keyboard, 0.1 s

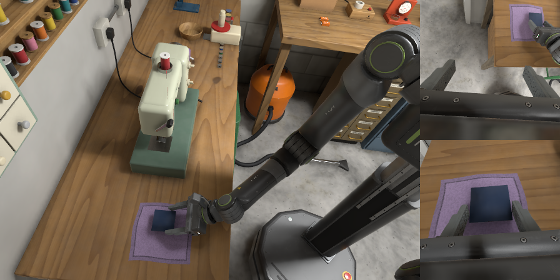R -43 846 322, -82 58 3, 4 0 100, 69. L 168 597 21, -53 82 22, 17 -15 97, 110. Camera 891, 8 79 61, 100 -10 0

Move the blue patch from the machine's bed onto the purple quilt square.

R> a1 f8 s6 x4
